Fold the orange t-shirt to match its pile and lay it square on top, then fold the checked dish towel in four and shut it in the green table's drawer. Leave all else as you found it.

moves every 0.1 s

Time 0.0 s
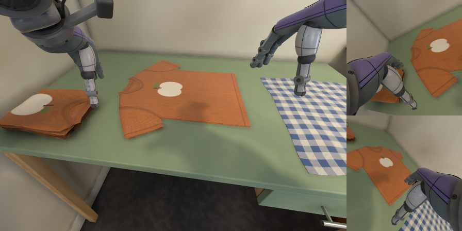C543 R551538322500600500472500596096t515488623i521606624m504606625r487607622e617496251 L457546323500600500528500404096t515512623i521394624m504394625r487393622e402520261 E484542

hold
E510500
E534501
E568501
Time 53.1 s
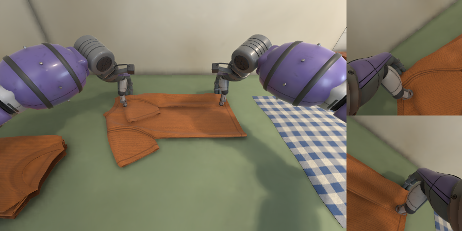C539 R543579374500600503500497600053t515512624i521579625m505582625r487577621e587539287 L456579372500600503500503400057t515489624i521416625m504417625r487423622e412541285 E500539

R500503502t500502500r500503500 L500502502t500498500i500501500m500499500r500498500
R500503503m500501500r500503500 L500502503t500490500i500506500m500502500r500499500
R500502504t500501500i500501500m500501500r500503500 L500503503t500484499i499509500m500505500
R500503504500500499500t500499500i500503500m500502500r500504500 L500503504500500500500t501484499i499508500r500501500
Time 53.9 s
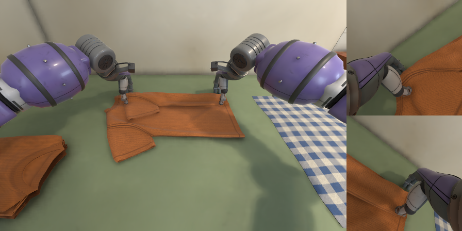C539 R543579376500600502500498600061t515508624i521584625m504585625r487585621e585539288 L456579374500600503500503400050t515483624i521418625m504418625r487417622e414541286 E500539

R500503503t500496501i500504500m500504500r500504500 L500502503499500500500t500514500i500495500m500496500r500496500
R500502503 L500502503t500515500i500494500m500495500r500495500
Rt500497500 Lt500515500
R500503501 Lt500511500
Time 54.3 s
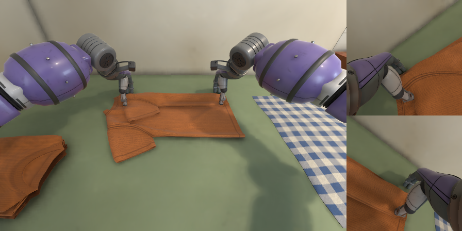C539 R543579377500600502500498600067t515505625i521587625m504588625r487588621e584539289 L456579375500600502500502400069t514497624i521413625m504413625r487413622e415540287 E500539

hold
hold
Rt501499500 Lt501501500
Lt501499500
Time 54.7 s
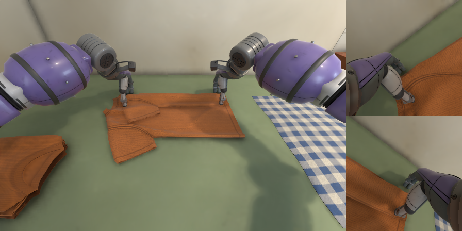C539 R543579377500600502500498600067t515505624i521587625m504588625r487588621e584539289 L456579375500600502500502400072t515500624i521412625m504413625r487412622e415540287 E500539

Rt501500500 Lt501498500
Lt501497500
Lt501496500
R500502500 Li500502500m500501500r500501500
R500499500 L500498501t500495500i501500500m500499500r500499500
R500495501i500499500r500499500 L500494501i500499500
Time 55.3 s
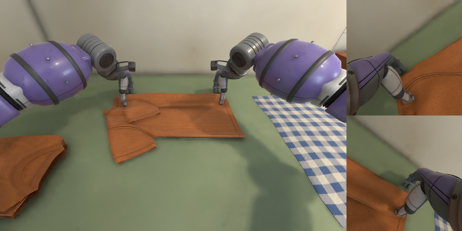C539 R543579377500600502500498600067t515505624i521587625m504588625r487588621e584539289 L456579375500600501500501400069t515497624i521413625m504413625r487413622e415540287 E500539

R500491501500500499500t500501500i500500501 L500490500501502501500t500496500i500499500
R499488500t500503500i500498500m500498500r500498500 L499487499501503501500t500497500i500501500m500501500r500502500
R499489496501500500500t500505500i500497500m500499500r500494500 L497489497501505500500t500499500r500501500
R499492493503500500500t500502500i500500499m500498500r500498500 L494492495503508499500t500496500i500503500m500503500r500502500
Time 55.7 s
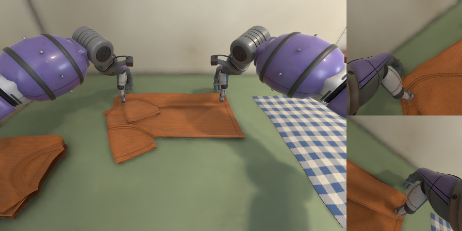C539 R543575377501600502500498600063t516508624i521585625m504587625r487585621e584537289 L456575374500600503496503400065t515493624i521413625m504413625r487413622e414539286 E500539

R499495487505500500500t500502500i500499500m500499500r500497500 L491496492504510499500t500495500m500501500r500506500
R498498484505500500500t500510500i500494500m500496500 L490498490505511499500t500488500i500506500m500503500r500505500
R499500485t499502500i500497500m500498500 L492500490504510500500t500498500i500503500m500504500
R500503489501500500500t500502500i500498500 L494502492502508500500t500494500i500505500
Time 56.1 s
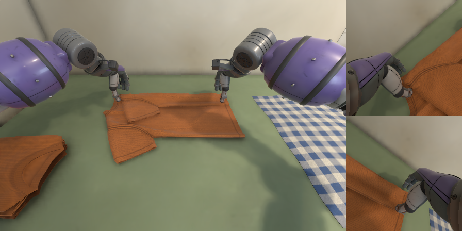C539 R542574371501600508500492600053t515514625i521581625m504584625r487582621e590538285 L452573371501600509481509402052t515485624i521418625m504416625r487418622e406540281 E500539

R500506493t500498500m500498500 L497506496500505500500t500503500i500501500
R500507496t500499500 L498507498499503500500
R500505498 L499505499i500499500
hold
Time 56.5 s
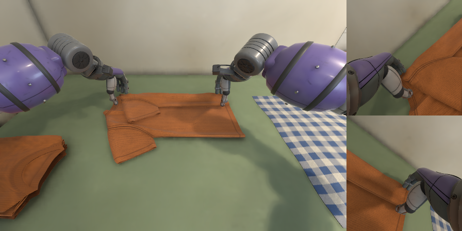C539 R542576369501600509500491600054t515512625i521581625m504582625r487582621e592540284 L451576370502600509476509403053t515487624i521419625m504418625r487418622e404541279 E500539

hold
hold
R500502501 L500502500
R500505501 L500505500
R500507500 L500508500
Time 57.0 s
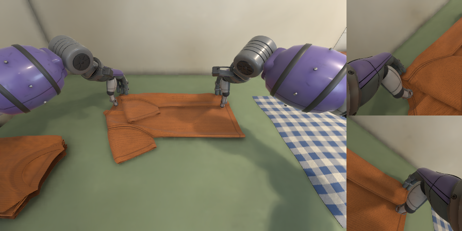C539 R542577369501600508500492600054t515512625i521581625m504582625r487582621e591540284 L451577370502600508476509403054t515487624i521419625m504418625r487418622e404542279 E500539

R500508500 L500508500
R500507500 L500507500
R500505500 L500505501
R500505500 L500504501
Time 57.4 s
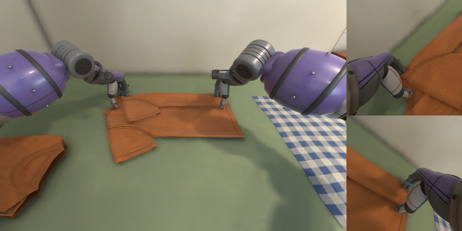C539 R542579369501600509500491600054t515512624i521581625m504582625r487582621e591541284 L451579370502600509476509403054t515488624i521419625m504418625r487418622e405543279 E500539

L500504501
hold
Li500499500
Lt500500501
hold
R500504500
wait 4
R500504501
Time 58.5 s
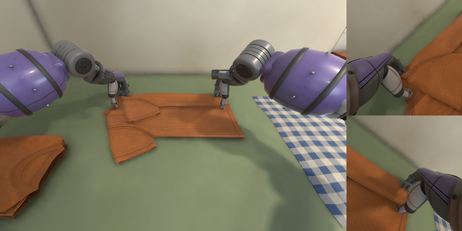C539 R542579369500600508500492600054t515513624i521581625m504582625r487582621e591541284 L451579370502600508476508403054t515488625i521419625m504418625r487418622e405543280 E500539

R500504501498500500500 L500504501498500500500
R500504501t500497500i500501500m500501500r500501500 Lt500502500i500499500m500499500r500499500
R500503502498500500500 L501503502
R500503502t500495500i500503500m500503500r500503500 L500503502499500500500t500504499i500497500m500497500r500497500
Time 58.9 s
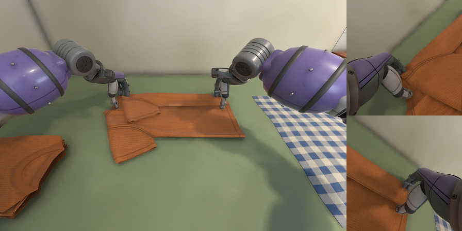C539 R542579370500600505500495600056t515511624i521582625m504583625r487583621e590541285 L451579370502600506476506403056t515489625i521418625m504417625r487417622e406543280 E500539

R500503502m500502500r500502500 L500503502i500496500
R500503502t500494500i500503500m500503500r500503500 L500503502t500505499i500495500m500497500r500497500
R500503502t500494500 L501503502t500505500i500496500m500497500
R500504502t500493500i500503500m500503500r500503500 L501503502t500506500i500495500m500496500r500497500
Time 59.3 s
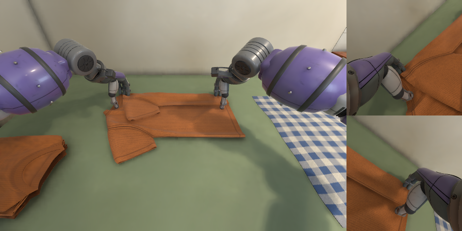C539 R542579371500600505500495600063t515507624i521585625m504585625r487586621e590541285 L451579371502600506476506403064t515493624i521413625m504414625r487414622e407543281 E500539

R500504502t500494500 L501503502
R500504502t500493499i500504500m500503500r500503500 L500504502499500501500t501506500i500495500m501495500r500497500
R500504502m500503500 L500504502i500498500
R500503502499500500500t500493499i500503500m500504500r500503500 L500504502t501507500r500497500
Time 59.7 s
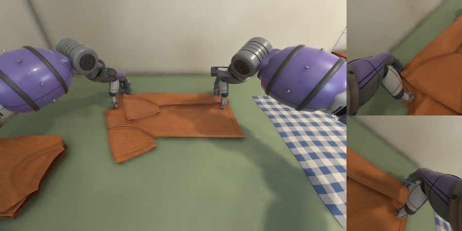C539 R542579371500600505500495600071t515503624i521589625m504589625r487589622e589541286 L451579372501600505476505403073t515497624i521409625m505409625r487411622e408543282 E500539

R500503502t500494500
R500503502t501494500i500503500m500503500r500503500 L500504501t501507500i500499500m499499500r500497500
R500503502 L501504502
hold
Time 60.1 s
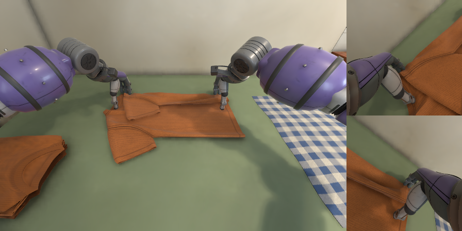C539 R542579372500600504500496600079t515498624i521592625m504592625r487593622e588541286 L452580373501600505476505403079t515503624i521408625m504408625r487407622e409542282 E500539

Rt500498500 Lt501501500
Rt500500501
Lt501499500
Rt500501500 Lt501498501
Rt500504500i500498500m500499500r500496500
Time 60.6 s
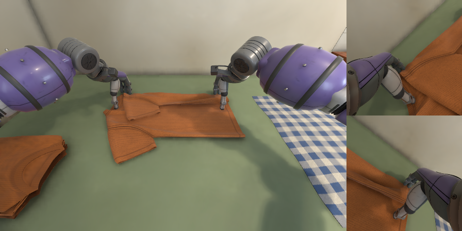C539 R542579372500600504500496600079t515498624i521592625m504592625r487593622e588541286 L452580373501600504476505403079t515502624i521408625m504408625r487407622e409542283 E500539

Rt500510501i500495500m500497500r500494500 Lt501497501
R500501500t501516501i500491500m500495500r500494500 L500501500t501499500i500501500m500501500r500501500
R500496501t501513501i500494500r500496500 L500497500t501493500i500504500m500502500r500506500
R499491501t500507500m500497500r500496500 L500493501500501499500t501487501i500508500m500504500
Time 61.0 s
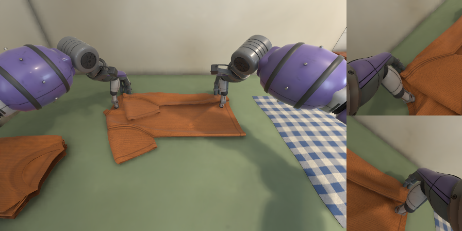C539 R542579372500600504500496600061t515510625i521584625m504588625r487586622e588540286 L452579372501600504476504403075t515500625i521410625m504409625r487409622e409542282 E500539

R498487501i500498500m500496500r500495500 L500488501t500486500i500509500m500505500r500506500
R495486500i500499500m500498500r500497500 L499488500t499503499i500496500m500498500r500496500
R490490499t500496499i500503500m500502500r500503500 L500491499
R484493499t500494499i500506500m500504500r500507500 L499495499500499500500t500507500i500495500m500498501r500497500
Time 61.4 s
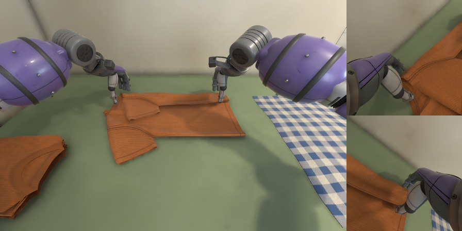C539 R539574372500600504500496600062t515509625i521585625m504587625r487584622e587538287 L452575372501600504476505403072t515496624i521410625m504409625r487409622e409541282 E500539

R479494499500501500500t500493499i500506500m500504500r500508500 L499496499
R474495499t500498500i500502500m500501500r500503500 L499497498500498500500t500496500i500501500m500501500r500502500
R471496498 L499498498t500489500i500505500m500502499
R470498498t500504500i500499500r500498500 L499499498500498500500t500497500i500503500m500503500r500503500
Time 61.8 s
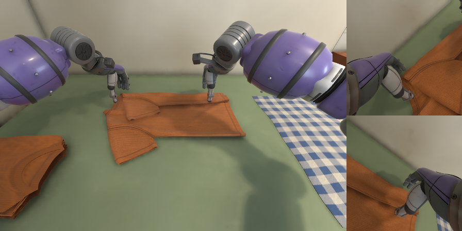C539 R528572371500600504501496600068t515506624i521589625m504589625r487589622e581538290 L451573372501600504478505403064t515490625i521413625m504411625r487411622e408540282 E500539

R470498498t500508500i500496500m500498500e482496508 L499499498t500493500i500506500m500504500
R471499498t500502500i500499500m500499500r500498500e482496507 L500499498t500503500i500501500m500502500
R472500499t500499500i500498500m500498500e481497507
R472500499m500498500r500498500e481499506 Lt500503500i500499500m500501500r500501500
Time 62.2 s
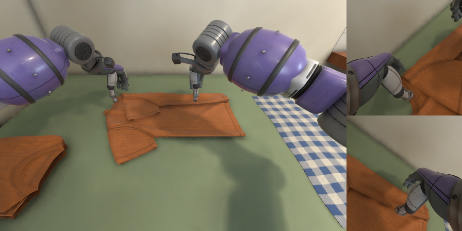C539 R517571371500600504501496600063t515509624i521586625m504587625r487587622e573536293 L451573371501600504479505402063t515492625i521415625m504414625r487413622e407540282 E500539

R474501499r500499500e481499506
R473501498i500499500r500499500e481499505 L500500500t500499500i500501500r500501500
R473502498 L500500499t500494500i500504500m500502500
R474502499t500501500i500499500m500499500r500499500 L500501499t500499500i500501500m500501500r500501500
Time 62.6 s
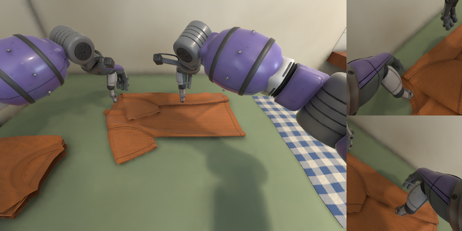C539 R506572370500600504501496600062t515508624i521585625m504586625r487586622e565536296 L451573371501600504479505402058t515489625i521417625m504415625r487414622e407540282 E500539

R476502499
R480504500i500499500m500499500r500499500 L500502500r500501500
R484506500 L500504500
R488509500t500501500m500499500r500499500 L500507500r500501500
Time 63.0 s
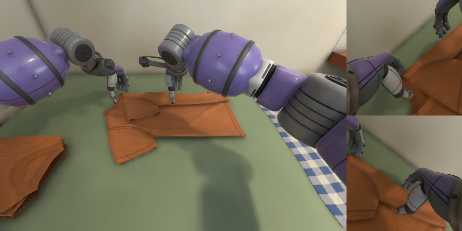C539 R498573370500600504501496600061t515509624i521584625m504585625r487585622e557537297 L451574371501600504479505402060t515491625i521416625m504415625r487415622e407540282 E500539

R492510500 L500509500
R496508500 L500507500
R498504500 L500503500
hold
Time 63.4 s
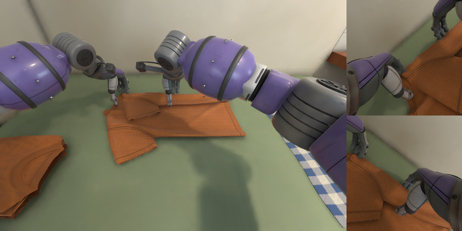C539 R496576370500600504501496600060t515509624i521584625m504584625r487585622e556538297 L451576371501600504479505402060t515491625i521416625m504415625r487415622e407542281 E500539

R500500500
hold
R500502500 L500502500
R500505500 L500505500
R500508500 L500508500
R500509500 L500509500
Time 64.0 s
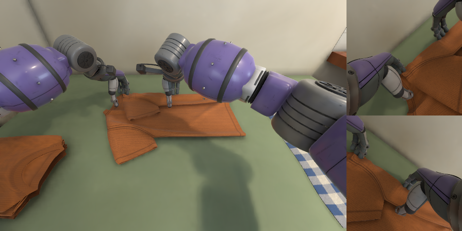C539 R496578370500600504501496600060t515509624i521584625m504584625r487585622e556539297 L451578371501600504479505402060t515491625i521416625m504415625r487415622e407543281 E500539

R500508500 L500508500
R500505500 L500505500
R500505500 L500505501
Lm500501500
